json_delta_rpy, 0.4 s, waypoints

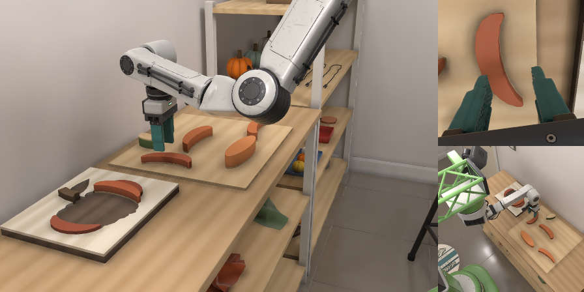R 771 71 78, 0 0 -100, -17 99 0, 48. Base. Camera 106 981 540, 44 -81 -39, -88 -47 -2

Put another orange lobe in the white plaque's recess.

{"arm": {"position": {"x": -0.1, "y": -26.4, "z": -0.7}, "rotation": {"roll": -0.1, "pitch": 0.0, "yaw": 0.3}, "grip": 0.50}, "base": {"forward": -0.1, "left": -0.2, "turn_left": 0.0}}
